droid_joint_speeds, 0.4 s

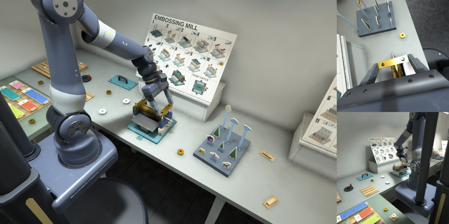R joints 14 15 112 -38 51 100, 367 -185 134, 0 -50 -87, -100 -1 0, 84. Torso joints 454. Base. Camera -202 -535 702, 65 38 -66, 54 -84 5

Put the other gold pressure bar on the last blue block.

[0.00, 0.06, 0.03, -0.05, -0.08, 0.07, 0.34, 0.000, 0.000, 0.000, 0.000]
